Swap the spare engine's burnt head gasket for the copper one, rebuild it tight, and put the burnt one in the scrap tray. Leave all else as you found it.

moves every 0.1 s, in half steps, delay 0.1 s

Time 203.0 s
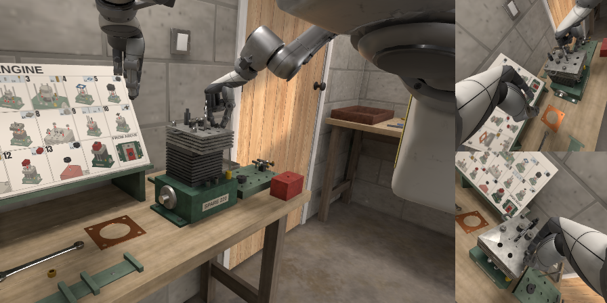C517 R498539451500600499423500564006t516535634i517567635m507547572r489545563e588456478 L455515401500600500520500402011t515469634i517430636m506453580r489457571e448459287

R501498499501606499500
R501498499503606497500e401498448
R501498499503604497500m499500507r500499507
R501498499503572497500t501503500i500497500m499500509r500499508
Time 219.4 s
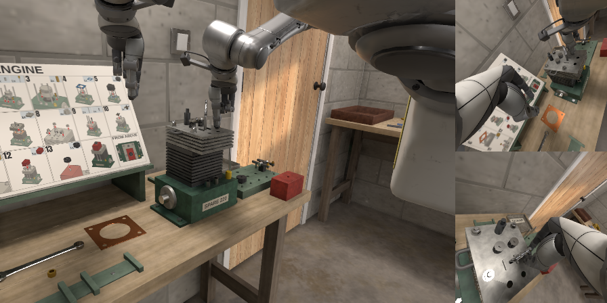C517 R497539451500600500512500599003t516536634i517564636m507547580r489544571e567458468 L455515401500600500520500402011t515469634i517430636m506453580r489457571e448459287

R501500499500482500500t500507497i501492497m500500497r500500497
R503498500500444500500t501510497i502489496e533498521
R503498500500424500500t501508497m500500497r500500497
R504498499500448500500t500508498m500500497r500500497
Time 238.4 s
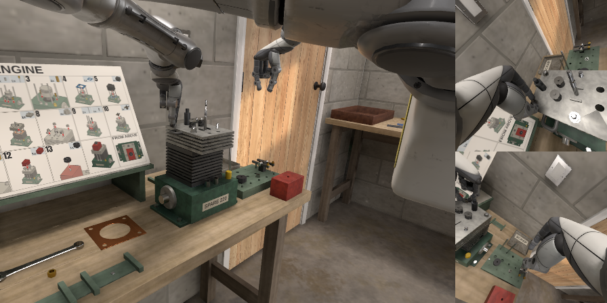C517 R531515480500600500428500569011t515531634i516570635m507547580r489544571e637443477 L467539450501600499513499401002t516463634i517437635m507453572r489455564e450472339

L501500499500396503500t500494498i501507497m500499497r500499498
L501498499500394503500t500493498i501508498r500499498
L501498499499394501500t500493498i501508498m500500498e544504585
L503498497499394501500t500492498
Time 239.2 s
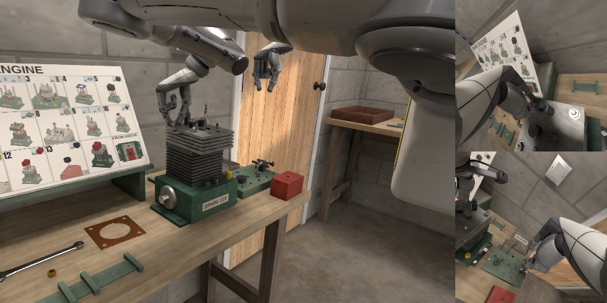C517 R531515480500600500428500569011t515531634i516570635m507547580r489544571e637443477 L467539450501600501600499503002t516463633i517438635m507452568r489454560e464477366

L500500494499558501500i501500500
L500500494500590500500t500502500i500500499e455488435
L502498496500604500500
L502498496500606500500
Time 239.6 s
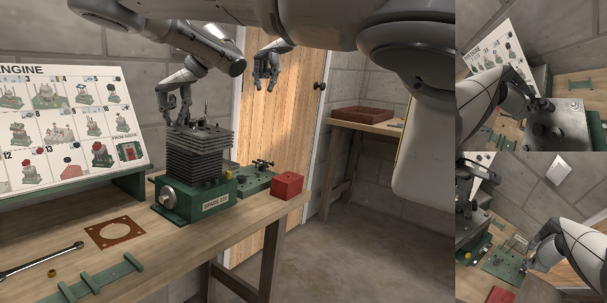C517 R531515480500600500428500569011t515531634i516570635m507547580r489544571e637443477 L467539450500600500596500473004t516464634i518436635m507452568r489454561e460475360

L501498499501606499500e460500423
L500498497500606497500
L499498496500606497500
L499498496503602497500e488480464
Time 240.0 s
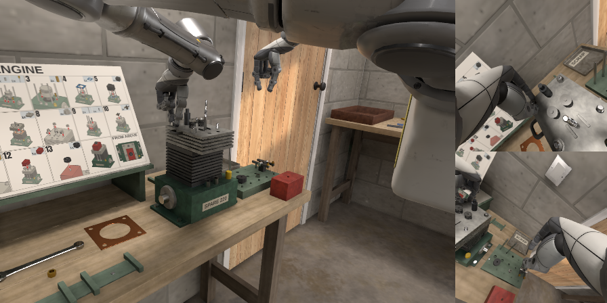C517 R531515480500600500428500569011t515531634i516570635m507547580r489544571e637443477 L467539450499600498550499413005t516465634i517435635m507452568r489454561e452473344

L502500496504592496500
L503500497503582497500t500501501i500501500m500501503r500501502
L504498499501556499500t500498501i500499501m499501512r500503510e505494511
L503498500501522499500t501496501
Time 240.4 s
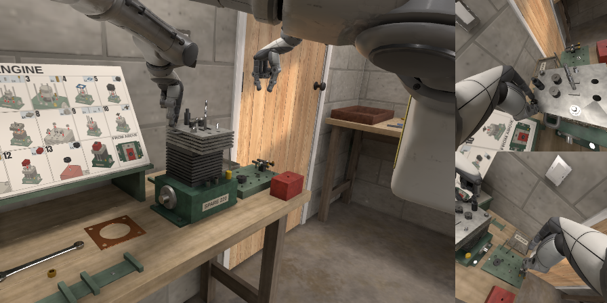C517 R531515480500600500428500569011t515531634i516570635m507547580r489544571e637443477 L467539450499600500485500401006t516465634i517434635m507452569r489454562e450469340

Lt501495500i500498500
L500500497499502499500t500495499i500504499
Lt501492497i501509498m500500498r500500498
L501500499501496499500t501491497i501509498m500500496r500500497
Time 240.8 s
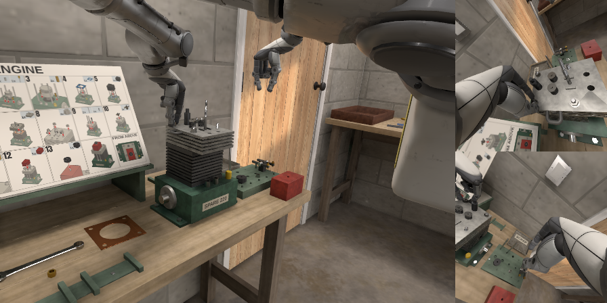C517 R531515480500600500428500569011t515531634i516570635m507547580r489544571e637443477 L467539450500600500474500403005t516464635i517433635m506453580r489457571e451468341

L501500499500474500500t501493497i501505498r500500497
L500500497500446500500t501491497i501506498m500500497r500500497e499500496
L501498499500428500500t501490497i501507498m500500497r500500497
L503498497501414501500t501489497i501508498m500500497r500500497
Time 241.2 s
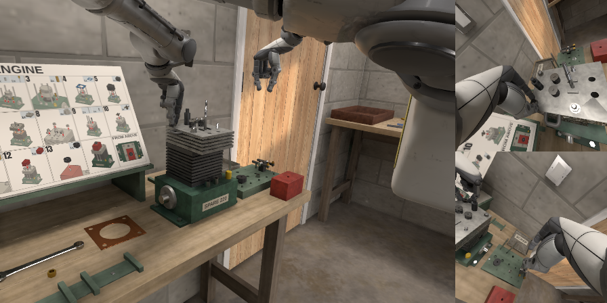C517 R531515480500600500428500569011t515531634i516570635m507547580r489544571e637443477 L467539450500600499492499400002t516463634i518437635m506453576r489457567e451467340

L501500499501402501500t501488497i501510497m500500497r500499497
L501500499501394501500t501489497m500500497r500499497
L501498499501394501500e531512570
L501498499500394503500t501489497m500500497r500499498
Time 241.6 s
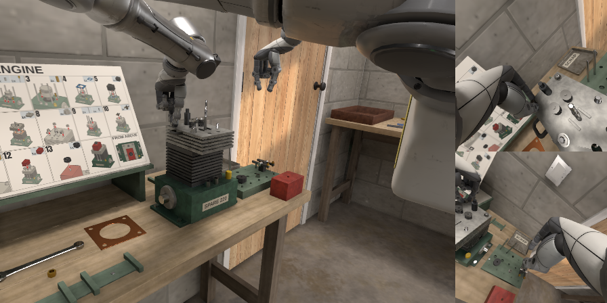C517 R531515480500600500428500569011t515531634i516570635m507547580r489544571e637443477 L467539450501600500557499418001t516462634i517437635m507452572r489456563e452471345

L501498499499394501500e550502588
L501498499499394501500t501489497m500499497r500499498
L501498499499398501500
L502498496497432503500e544508558
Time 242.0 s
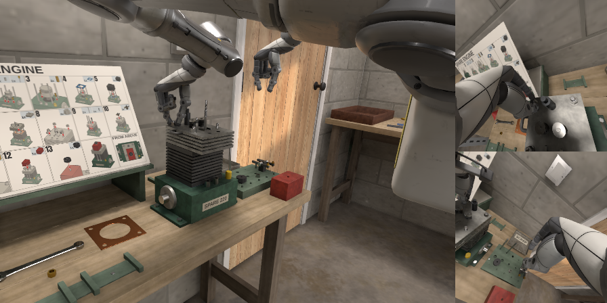C517 R531515480500600500428500569011t515531634i516570635m507547580r489544571e637443477 L467539450501600501598499480002t516462634i517437635m507452569r489455561e461472361

L502498496497472503500
hold
Lt501493498i501506498r500499500
Lt500496499i500504499
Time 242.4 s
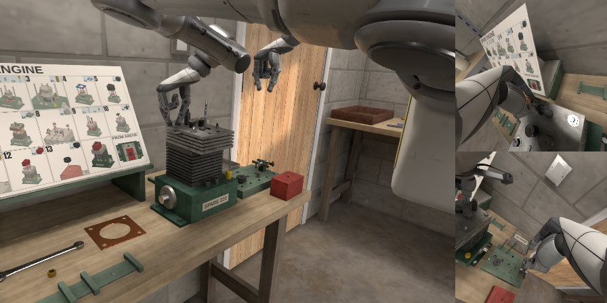C517 R531515480500600500428500569011t515531634i516570635m507547580r489544571e637443477 L467539450500600500599500511002t516462634i517437635m507451568r489454560e466473368

L501498499500504500500t500498500i500502500r500500501
L500498497500512500500t500500499i500501500r500501500
L500500497500544500500t500501500i500500499
L500500497501580499500
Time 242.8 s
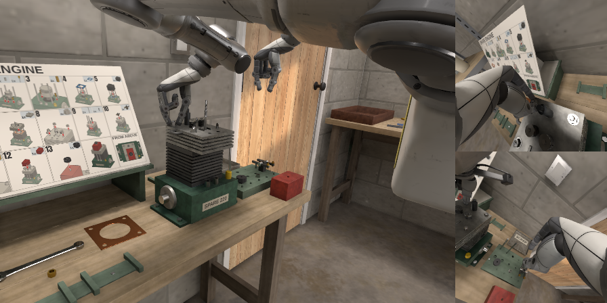C517 R531515480500600500428500569011t515531634i516570635m507547580r489544571e637443477 L467539450500600500600500507003t516463635i517435636m507451567r489454561e466473368

L500498494501600499500t500501500i500499500e447490421
L499498493501606499500t500503500i500497500
L500498494501606499500t500504500
L500500497501606499500m500500501r500500501e464504427
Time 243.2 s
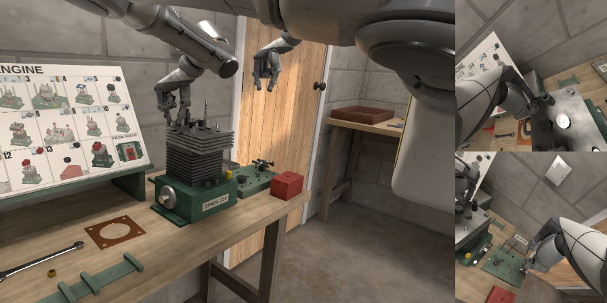C517 R531515480500600500428500569011t515531634i516570635m507547580r489544571e637443477 L467539450500600499583500445006t516464634i517434635m507451567r489454560e456471353

L500498497501606499500i500501500m500500502r500501502
L499498496503604497500t500502500
L496498496503596497500m500501502e494480476
L499498496503584497500
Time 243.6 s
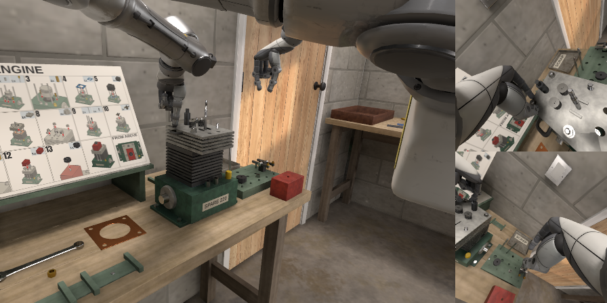C517 R531515480500600500428500569011t515531634i516570635m507547580r489544571e637443477 L467539450499600498521499402009t516467634i516431635m507451569r489455562e451470341

L503498497503568497500t500498500i500501500m500501511r500501509
Lt500496501
Lt501496500
L500498497500502500500t501495500r500500502
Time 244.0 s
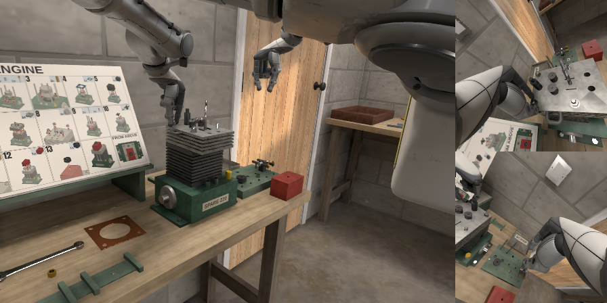C517 R531515480500600500428500569011t515531634i516570635m507547580r489544571e637443477 L467539450500600500475500403007t516466634i516431635m507453578r489457569e451467340

L500500497500504500500t500496499i500504499
L501500499500500500500t500493498i501508498m500500498r500500498
L501500499500484500500t500492497i501508498m500500496r500500497
L500500497500456500500t501491497i501507498r500500497e500496500
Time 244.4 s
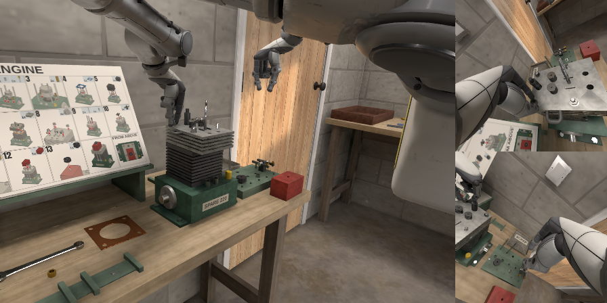C517 R531515480500600500428500569011t515531634i516570635m507547580r489544571e637443477 L467539450500600500474500404003t516463634i517435635m507453580r489457571e451468340

L501498499500434500500t501489497i501507498m500500497r500500497
L501498499500418500500t501489497i501508498m500500497r500500497
L501500499501406501500t501490497m500500497r500500497
L501498499501398501500t500490497i501508498m500500497r500499497
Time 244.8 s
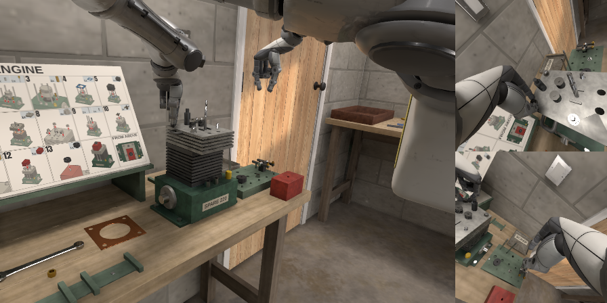C517 R531515480500600500428500569011t515531634i516570635m507547580r489544571e637443477 L467539450501600499517499401001t517461634i517436634m507453575r489456566e451467340

L501498499501396501500t500490497m500500497r500499497
L501498499500396503500t500490497i501508497m500500497r500499497e538504577
L501498499499394501500t501489497m500500497
L501498499499394501500t501489497m500500497r500499498e554506589
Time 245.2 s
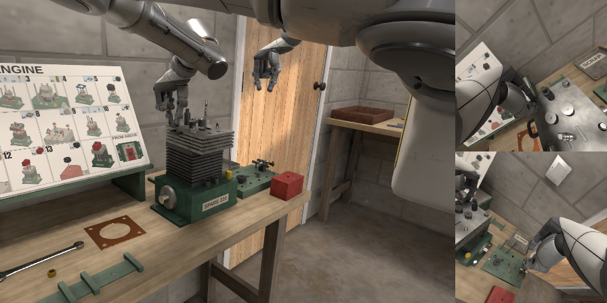C517 R531515480500600500428500569011t515531634i516570635m507547580r489544571e637443477 L467539450501600501579500439001t517462634i517437635m507452571r489455562e455470351

L501498499499394501500t501489497m500499498r500498499
L503498497497420503500t500494498i500504499r500499500
Lt500500499i500500501m500500502r500501501
L500498497497518500500t500501500i500500499m500501502e499494499
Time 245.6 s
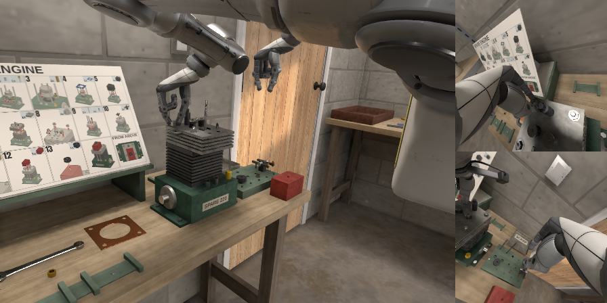C517 R531515480500600500428500569011t515531634i516570635m507547580r489544571e637443477 L467539450501600501600499505001t517461634i517436634m507452568r489454561e465472366

L499498496497566500500t500501500i500500499
L500498494500596500500t500501500i500500499
L500498494501606499500t500501500i500499500e448496419
L500500494501606499500t500501500
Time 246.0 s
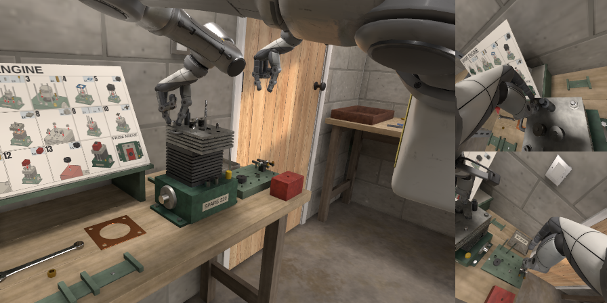C517 R531515480500600500428500569011t515531634i516570635m507547580r489544571e637443477 L467539451500600500595500469004t516464634i517435634m507453570r489455561e460471359

L502498496501606499500t500501500e461500424
L500498497501606499500i500501500
L499498496501606499500
L499498496503600497500t500502500m500500502r500501502e491480470
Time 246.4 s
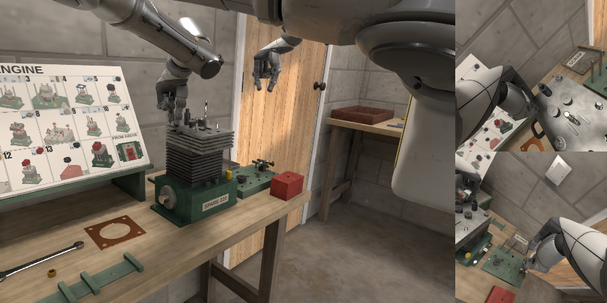C517 R531515480500600500428500569011t515531634i516570635m507547580r489544571e637443477 L467539450499600499547499412005t516464634i517435634m507453570r489455561e452469344

L499498496503590497500
L497498497503578497500t500501500i499496501m499500509r500501509
L500498500503550497500t500497501
L501498499501516499500r500500506
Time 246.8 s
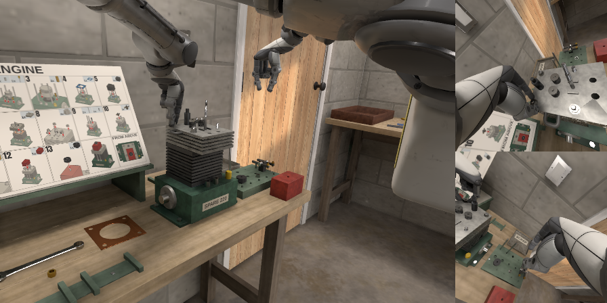C517 R531515480500600500428500569011t515531634i516570635m507547580r489544571e637443477 L467539450499600499483499402006t516466634i517434635m507453574r489456565e451465341

L502498496500502500500t500498500m500500502
L503498497501504499500t500496498i500504499
L501498499501502499500t500494497i501507498m500500498r500500497
L499498499500494500500t500493498i501508498m500500496
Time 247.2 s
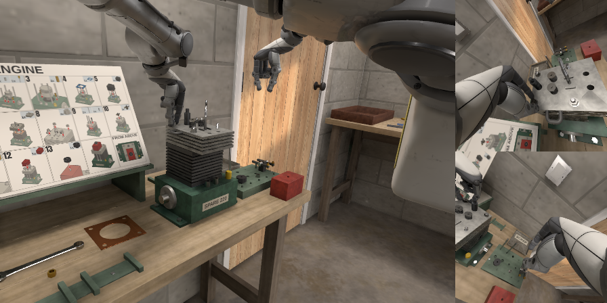C517 R531515480500600500428500569011t515531634i516570635m507547580r489544571e637443477 L467539450500600501473501404004t516463634i517433635m507453580r489456571e451466341

L500498497497468500500t501493498i501505499r500500497e501496501
L501498499500442500500t500494498m500500497r500500497
L501498499501424501500t500495499i500502500m500500497r500500497
L503498497500410500500t500494498i500503499m500500497r500500497
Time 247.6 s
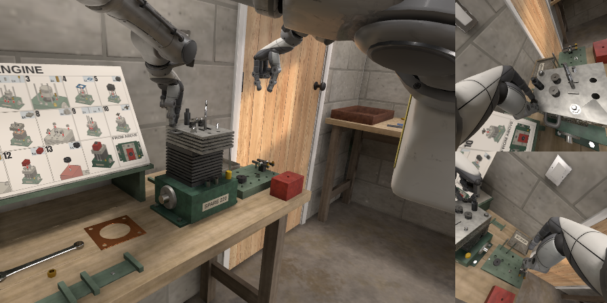C517 R531515480500600500428500569011t515531634i516570635m507547580r489544571e637443477 L467539450500600499495499400001t516462634i518436634m507453576r489456567e451465340

L501500499500400500500t500492498i500505498m500500497r500499497
L501500499501396501500t501492498i501506498m500500497r500499497
L503498500501394501500t501491497i501507498m500500497r500499497
L501498499499394501500t501490497m500500497r500499498e544504585
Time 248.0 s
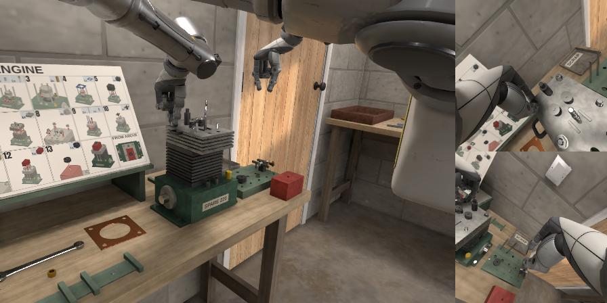C517 R531515480500600500428500569011t515531634i516570635m507547580r489544571e637443477 L467539450501600500560499420001t517462634i517437634m507453572r489456563e453469346

L501498499499394501500t501490497m500499497r500499498
L501498499497394503500t501490497r500498499e560508592
L501498499496406501500t501493498i501505499r500499500
L503498497496446501500t500498500i500501500m500501501r500501501
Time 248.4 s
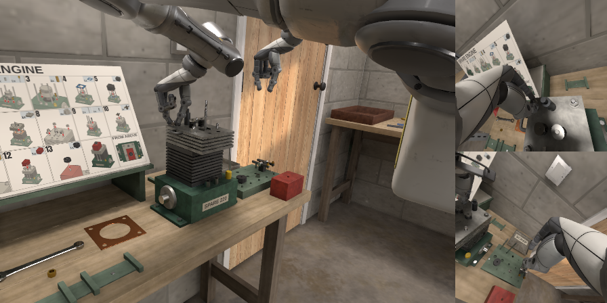C517 R531515480500600500428500569011t515531634i516570635m507547580r489544571e637443477 L467539450501600501599499485002t516462634i517437634m507452568r489454560e462470362

L502498496499494501500t500501500i500500499
L500498497499548501500i500500499e480492473
L500500494500586500500t500501500i500499500
L500498494500602500500e450492424
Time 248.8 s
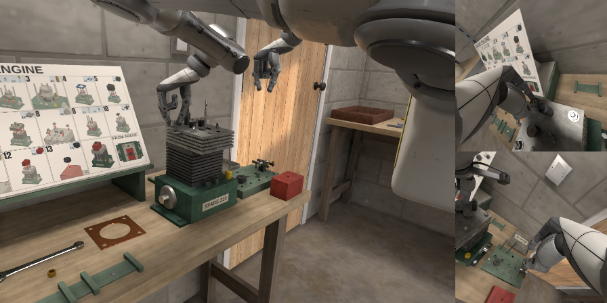C517 R531515480500600500428500569011t515531634i516570635m507547580r489544571e637443477 L467539451500600500600500494003t516464634i517436634m507453569r489455561e464470365

L500500494500606500500
L502498496500608497500i500501500
L502500496500608497500e464502427
L499498496501606499500
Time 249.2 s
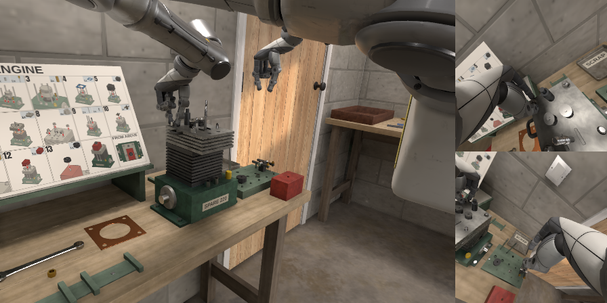C517 R531515480500600500428500569011t515531634i516570635m507547580r489544571e637443477 L467539450500600499569500427004t516464634i517435635m507453569r489455561e454469349

L499498496503602497500i500501500
L499498496503592497500e500468486
L497498497503582497500
L499498499501564499500t500498500i499498500m500500511r500502510
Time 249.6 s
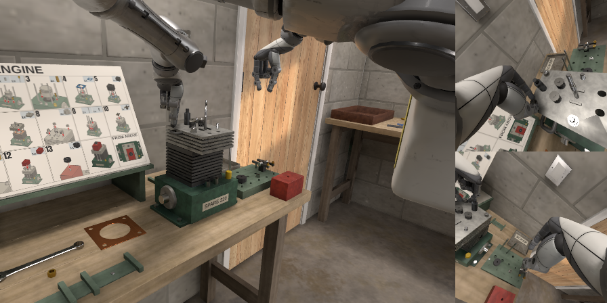C517 R531515480500600500428500569011t515531634i516570635m507547580r489544571e637443477 L467539450499600499502499400004t516464634i517435635m507453569r489455561e451465341

L501498499i500501500
L503498497500506497500t501493498i501505499m500499506r500500505
L502498496501502499500t501489496i502510497m500500497r500499497
L501498499501504499500t501493498i501505498r500500497
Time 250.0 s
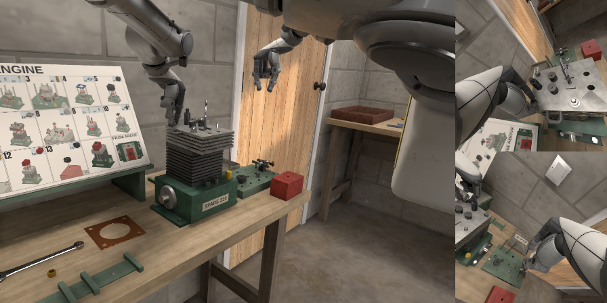C517 R531515480500600500428500569011t515531634i516570635m507547580r489544571e637443477 L467539450500600500475500403003t516464634i517435635m507453579r489457570e452464341

Lt500494499m500500497r500500497
Lt500494498i500504499m500500497r500500497
Lt501492498m500500497
Lt501491497i501505498m500500497r500499497
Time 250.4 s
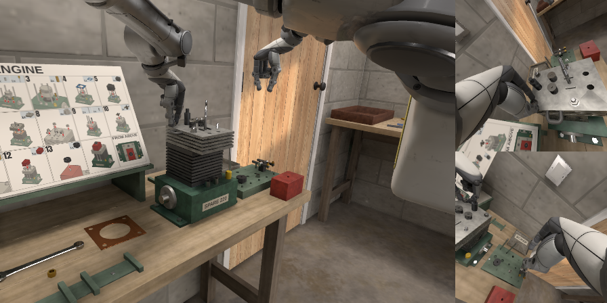C517 R531515480500600500428500569011t515531634i516570635m507547580r489544571e637443477 L467539450500600500473500404002t516463634i518437634m507453574r489456566e452465341

Lt501489497i501506498m500500497r500499497
Lt501489497m500500497r500499497
L501498499500496500500t501489497m500499497r500499498
L500498497499482501500t501490497e505484506
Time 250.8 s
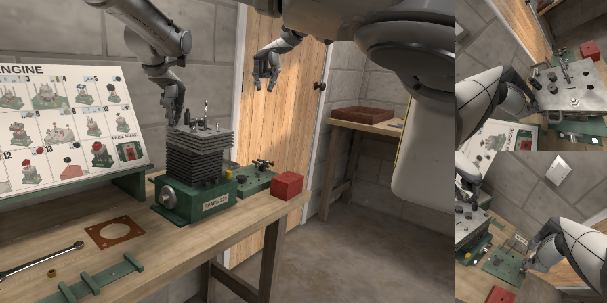C517 R531515480500600500428500569011t515531634i516570635m507547580r489544571e637443477 L467539450501600500473500404002t516463634i518437634m507453570r489455562e452465341

L500498497499458501500t501490497r500499499e504482502
L503498497500438500500t501490497i501508498m500499499
L503498497501422501500t501490497
L501500499501408501500
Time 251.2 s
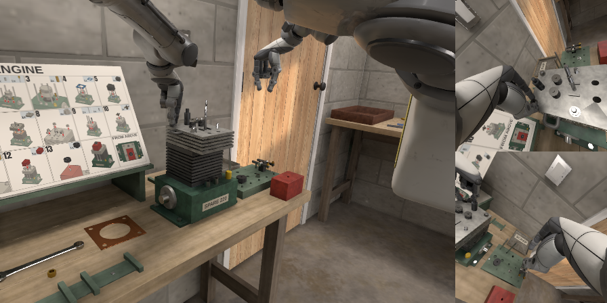C517 R531515480500600500428500569011t515531634i516570635m507547580r489544571e637443477 L467539450500600499500499400002t516463634i518437634m507452568r489454560e452462341

L501500499503398500500
L501498499500396500500t501489497
L501498499500396500500e538506577
L501498499499394501500
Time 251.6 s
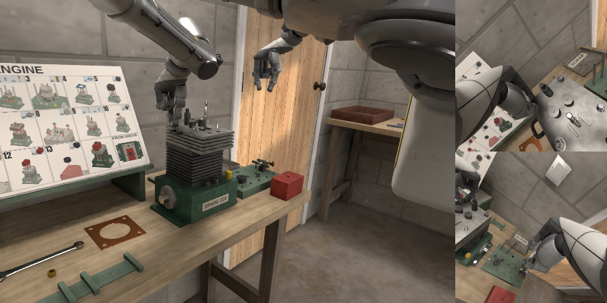C517 R531515480500600500428500569011t515531634i516570635m507547580r489544571e637443477 L467539450501600500565499424002t516462634i518437635m507451568r489454560e454466347

L501498499499394501500e556504591
L501500499497394503500
L503498497497416503500t501494498i501504498
Lt500499500i500501500
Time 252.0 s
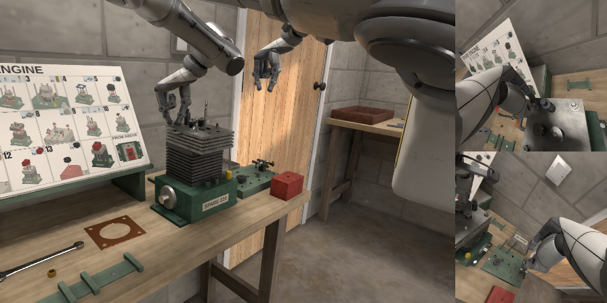C517 R531515480500600500428500569011t515531634i516570635m507547580r489544571e637443477 L467539450501600502600499490002t516463634i518437635m507451568r489454560e464467364

L502500496497512500500t500501500i500499500
L499500493497560500500t500502500e471490461
L499500493499592499500t500502500i500499500
L500498494500604500500e450496424
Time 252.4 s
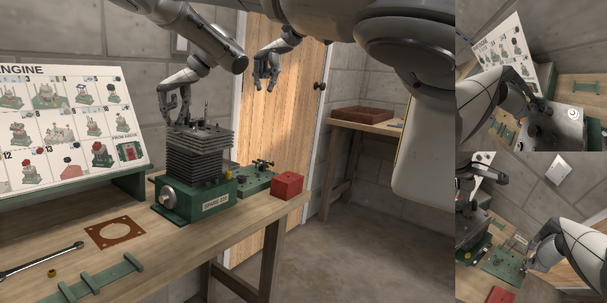C517 R531515480500600500428500569011t515531634i516570635m507547580r489544571e637443477 L467539451500600500599500489004t516464634i518436635m507451568r489454560e464467364

L502500496500606500500t500501500
L502498496501608499500t500502500i500499500m500500502r500501504e458504424
L502498496502608496500i499499500r500502505
L500498494502606496500i499499500m500500502e477494447
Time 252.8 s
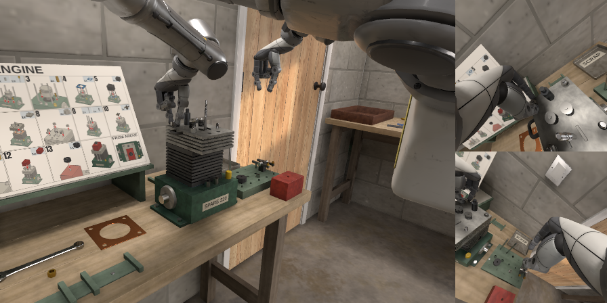C517 R531515480500600500428500569011t515531634i516570635m507547580r489544571e637443477 L467539451499600499564500423006t516465634i518435635m507451568r489454561e455465349

L499498496503600497500i499499500m500503505r500501503e495472474
L500498497503586497500
L500498497501574499500
L503498497501556499500t500497500i500501500m499499507r500501505
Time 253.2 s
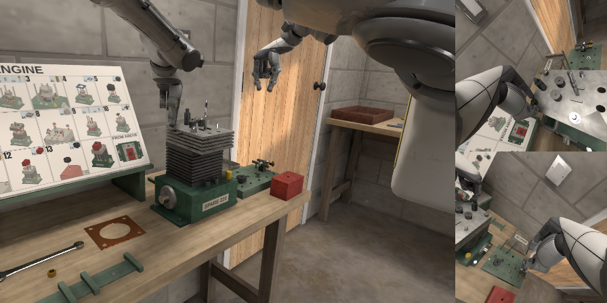C517 R531515480500600500428500569011t515531634i516570635m507547580r489544571e637443477 L467539450499600499499499400008t516466634i516430636m507454573r489456566e453460342

Lt501496500
Lt501496500
L500498497500502500500t500499500i500502500
Lt500495498i501507498m500500499r500499499
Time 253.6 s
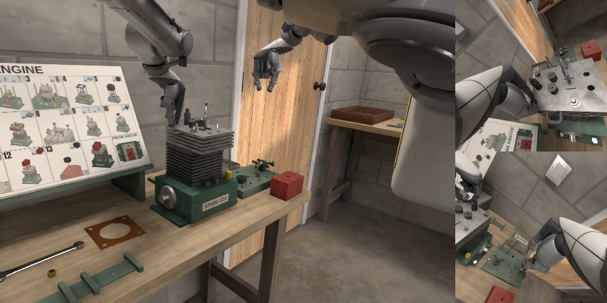C517 R531515480500600500428500569011t515531634i516570635m507547580r489544571e637443477 L467539450500600500474500403006t516464634i516431636m507453580r489457571e453461342

L501498499500498500500t501491497i502511497m500500496r500500497
L501498499500482500500t501490497r500500497
L500498497500456500500t501490497i501508498m500500497r500500497e500494497
L502498496500438500500t501490497m500500497r500500497
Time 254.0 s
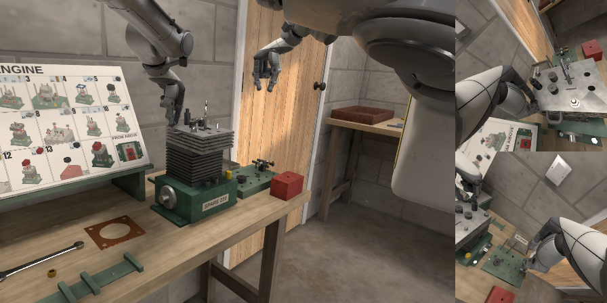C517 R531515480500600500428500569011t515531634i516570635m507547580r489544571e637443477 L467539450500600500479500402002t516463634i518436634m507453577r489457569e453460342

L503498497500424500500t501490497m500500497r500500497
L503500497501410501500t501490497m500500497r500499497
L501500499501400501500t501490497i501508497m500500497r500499497
L501498499501396501500t500491497m500500497r500499497
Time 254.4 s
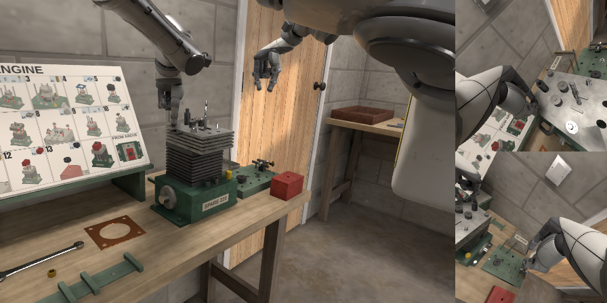C517 R531515480500600500428500569011t515531634i516570635m507547580r489544571e637443477 L467539450500600499532499405001t517462633i517437635m507453573r489456565e453462343

L501498499500394500500t501490497m500500497r500499497e536506573
L501498499499394501500
L501498499499394501500t501490497i501507498m500499498r500499499e557504592
L501498499497394503500
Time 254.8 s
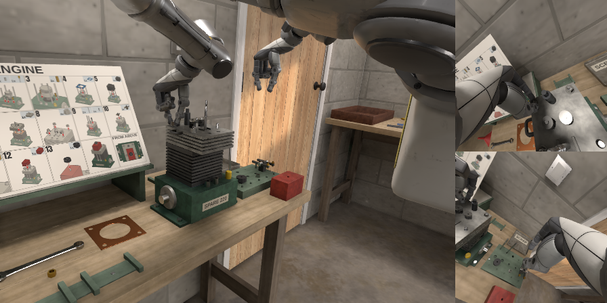C517 R531515480500600500428500569011t515531634i516570635m507547580r489544571e637443477 L467539450501600501589499454001t517462634i517437634m507452570r489455561e459464356

L503498497497416503500t501494499i501504499
Lt500499500i500501500m500501501
L502500496497512500500t500501500i500500499r500501500
L500500494497562500500i500500499e473488462
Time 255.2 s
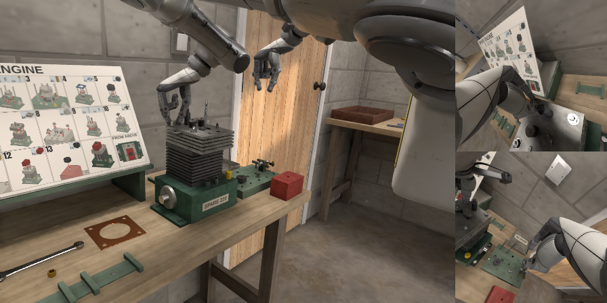C517 R531515480500600500428500569011t515531634i516570635m507547580r489544571e637443477 L467539451500600501600500508002t516462634i517436635m507452569r489454561e467466368

L500498494500592500500t500501500i500500499
L502498496500604500500t500501500
L500500494501606499500e450502418
L500500494501606499500
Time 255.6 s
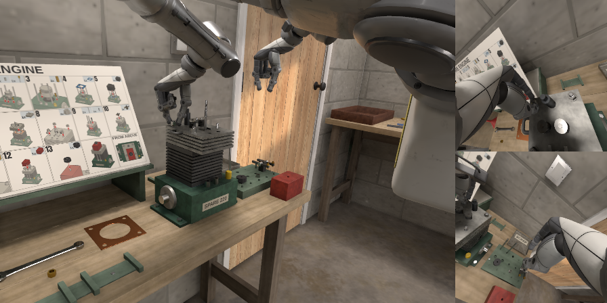C517 R531515480500600500428500569011t515531634i516570635m507547580r489544571e637443477 L467539451499600500588500453004t516464634i517435634m507453570r489455561e459464357

L500498494500606497500t500500499
L499498496500606497500e479494448
L500498497502600496500e496468473
L500496497503584497500i500501500
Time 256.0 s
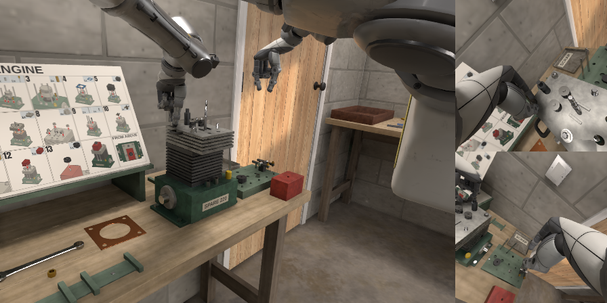C517 R531515480500600500428500569011t515531634i516570635m507547580r489544571e637443477 L467539450499600498531499405004t516464633i517435634m507453570r489455561e453463343

L499496499503572497500i500498501m500500510r500501510
L499496499503556497500t500496500i500502500m500500509r500501509
Lt500491498i501507498m500500502r500500503
Lt500491498r500500497
